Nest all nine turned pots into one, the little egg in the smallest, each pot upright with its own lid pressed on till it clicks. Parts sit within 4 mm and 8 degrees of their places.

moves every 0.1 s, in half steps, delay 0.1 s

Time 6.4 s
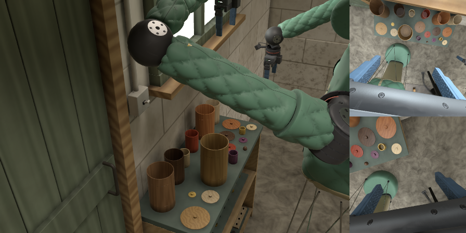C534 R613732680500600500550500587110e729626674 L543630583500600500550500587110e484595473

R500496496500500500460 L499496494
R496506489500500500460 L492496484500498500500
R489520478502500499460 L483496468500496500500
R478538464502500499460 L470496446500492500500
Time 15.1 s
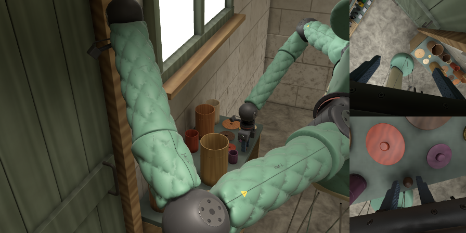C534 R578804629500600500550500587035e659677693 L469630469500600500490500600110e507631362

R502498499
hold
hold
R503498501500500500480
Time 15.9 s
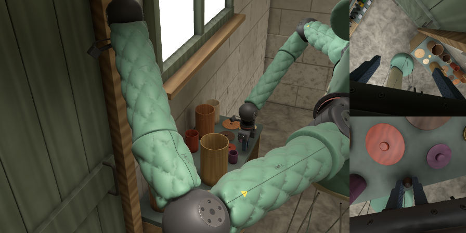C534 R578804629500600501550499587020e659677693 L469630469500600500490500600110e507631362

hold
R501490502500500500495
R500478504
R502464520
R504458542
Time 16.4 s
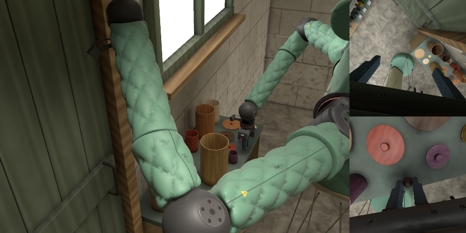C534 R578802629500600501550499587020e660676693 L469630469500600500490500600110e507631362

R506456569
R507460589e550466502
R507468598e548466502
R505480597
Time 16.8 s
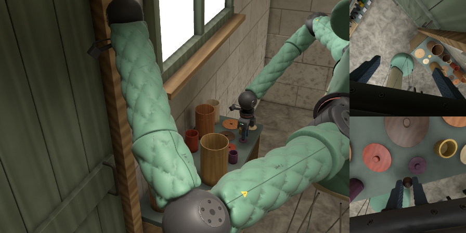C534 R579794642500600500550500587020e671669694 L469630469500600500490500600110e507631362

R505494586
R503504568
R504508549
R502506531
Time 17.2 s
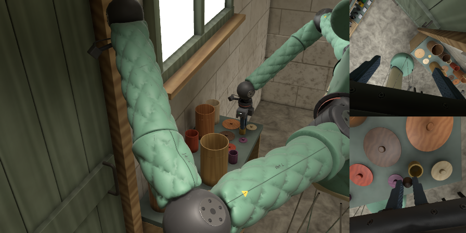C534 R579792660500600500550500587020e678666694 L469630469500600500490500600110e507632362

R502502515
hold
R503498501
hold
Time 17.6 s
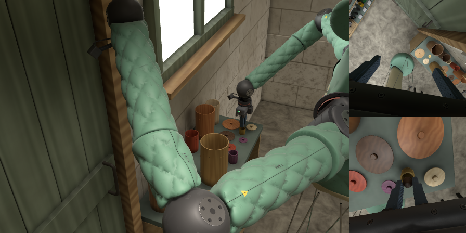C534 R580793664500600500550500587020e680666694 L469630469500600500490500600110e507632362

hold
R500508500
R499516498
R501518497
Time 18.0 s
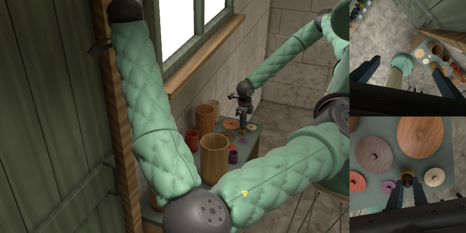C534 R580794665500600501550499587020e679666694 L469630469500600500490500600110e507632362

R502512499
R503506501
hold
hold
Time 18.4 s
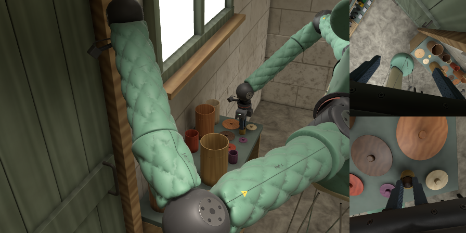C534 R580797665500600501550499587020e678668694 L469630469500600500490500600110e507632362

hold
R502496499500500500510
hold
hold
R502498499
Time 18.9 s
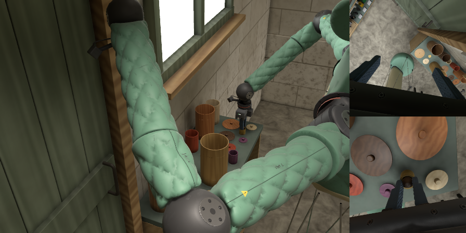C534 R580797665500600500550499587029e678668694 L469630469500600500490500600110e507632362

R502496499
R501484495
R498472485501500502500
R495470461501500506500
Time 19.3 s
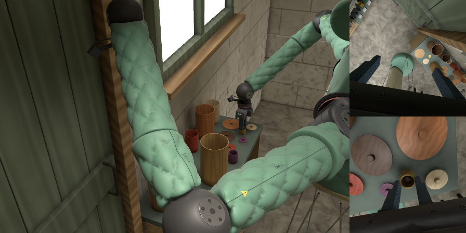C534 R580796664500600500550499587030e678668694 L469630469500600500490500600110e507632362

R490472433503500510500
R487476408507500512500
R483478394507500512500
R483480389507500512500e445518502
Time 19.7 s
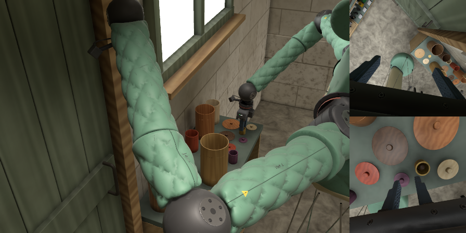C534 R577791652494600503550500587030e678668694 L469630469500600500490500600110e507632362

R482482387508500514500e436522501
R482486387508500514500e427530499
R482488387505500513500e418536495
R480490388504502511500e406540491
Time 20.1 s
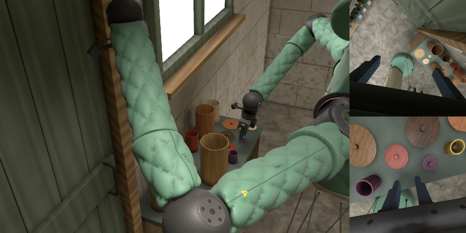C534 R573787628485598509550499587030e667673694 L469630469500600500490500600110e507631362

R479494387506502510500e397548487
R479498387506500510500e393556480
R480502388504500511500e390558472
R478506390504502511500e388564465
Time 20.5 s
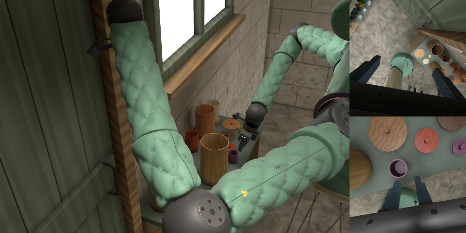C534 R568786604478597514551499586030e647683691 L469630469500600500490500600110e507631362

R476506391505502509500e384568455
R472508391504502507500e381568445
R465510395503502505500e382562440
R455510397e382556431
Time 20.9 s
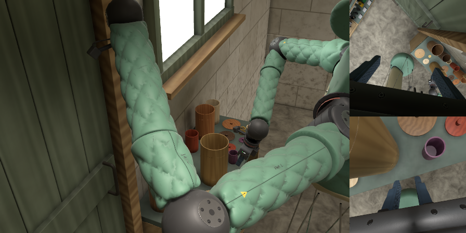C534 R563788581472594518552499585030e623697682 L469630469500600500490500600110e507631362

R445508400501502502500e389552427
R437508407500502500500e398542426
R430508414496502498500e407534427
R420508424494502494500e416520434
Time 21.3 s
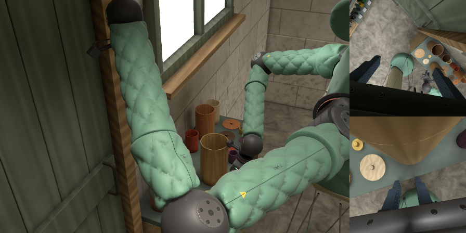C534 R551791560471594519553499585030e599708667 L469630469500600500490500600110e507631362

R411508437492502491500e425514437
R404510457489500486500e441502452
R398514477487498482500e452494463
R404514504486496480500
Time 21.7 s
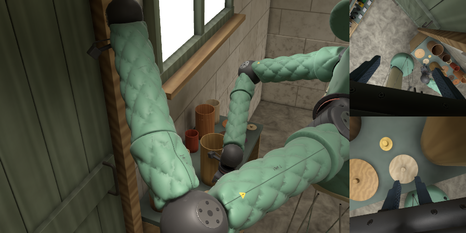C534 R532793547479597514554499584030e584711654 L469630468500600500490500600110e507631363

R412516520485494479500
R432516531486494480500
R451514531488496484500
R469510526493496488500e492496495
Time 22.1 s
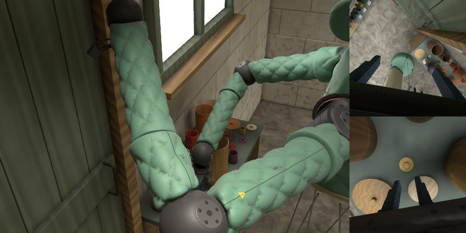C534 R514797549494600504551499586030e580709652 L469630469500600500490500600110e507631363

R483506515496498493500e491496493
hold
hold
R503498501
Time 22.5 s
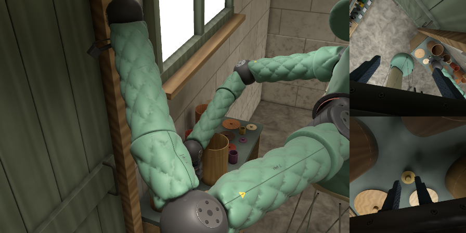C534 R508799553500600500550500587030e579708652 L469630469500600500490500600110e507631362

hold
hold
hold
R503508501
R504518502
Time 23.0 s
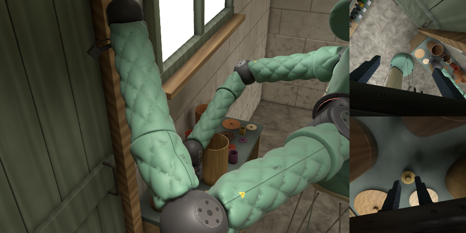C534 R508799553500600501550500587030e579708652 L469630469500600500490500600110e507631362

R504520502
R503512501
R502504499
hold
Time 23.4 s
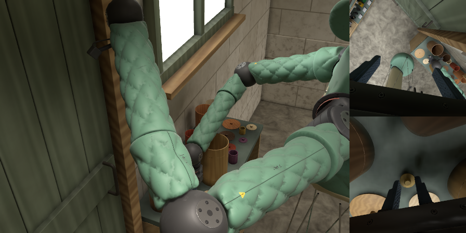C534 R509803553500600500550500587030e580711651 L469630469500600500490500600110e507631362

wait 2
R503498501500498500470
hold
R503498501500500500500
hold
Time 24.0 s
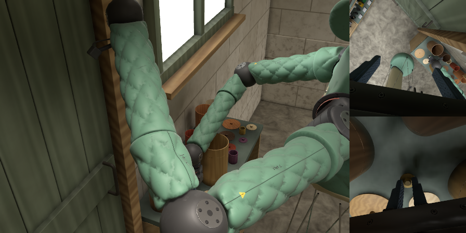C534 R509803553500600501549500587013e580711651 L469630469500600500490500600110e507631362

hold
hold
R503488501
R503472501
R509448495e489476504
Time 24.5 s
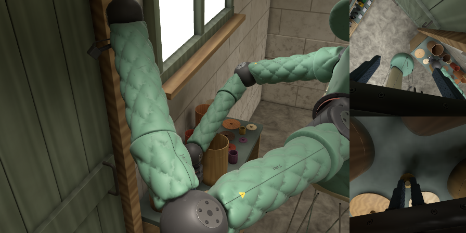C534 R509802553500600501550500587012e580711651 L469630469500600500490500600110e507631362

R520426483500498500500e488468507
R536410474500496500500e489466509
R552406466500496500500e492466510
R568408469500496500500e496468512
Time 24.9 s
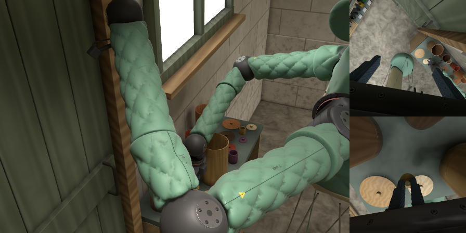C534 R514787549499600501548500588012e579704653 L469630469500600500490500600110e507631362

R577418477499496498500e503472517
R592432494499496498500
R598446516
R601462540499498498500
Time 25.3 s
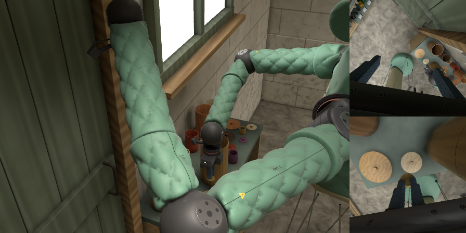C534 R531771546499600500546500589012e581698658 L469630469500600500490500600110e507631363

R596478559e573484556
R591490574e586478563
R585496584502500499500e597476565
R575502590e606476565
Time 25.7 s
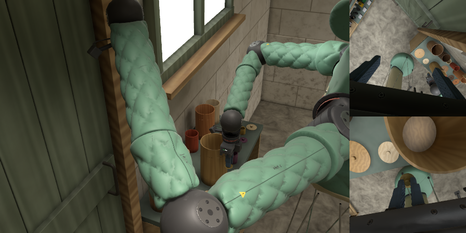C534 R550767559500600500545500589012e597694671 L469630469500600500490500600110e507631362

R566506598
R557510603
R549512606500502500500
R544516609e622468541
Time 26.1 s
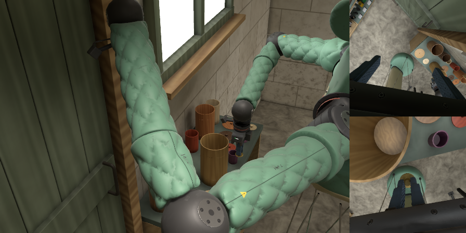C534 R563769579500600500545500589012e622689684 L469630469500600500490500600110e507631362

R539520612e615464532
R530524613502502499500e609470526
R526528613e602476518
R521530609500502500500e589478512
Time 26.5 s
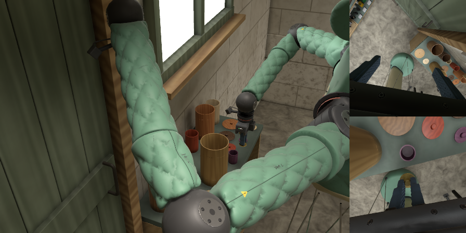C534 R569773600500600500546500589012e648682691 L469630469500600500490500600110e507631362

R518532613e584480508
R517532611500502500500e572484504
R518534613e567484502
R519532610501502502500e557488498
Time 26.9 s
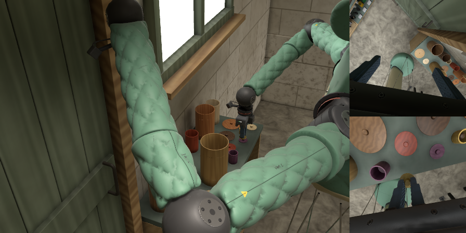C534 R573781626500600500547500588012e667678693 L469630469500600500490500600110e507631362

R520532607e552492497
R520532607500502500500e540492497
R519530605500502500500e531490498
R515524591
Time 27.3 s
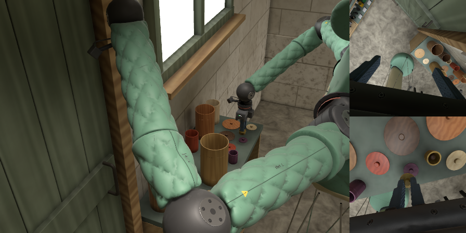C534 R577788649500600499549500587012e680675693 L469630469500600500490500600110e507631362

R513520576503502501500
R510514552
R508508533
R504502519
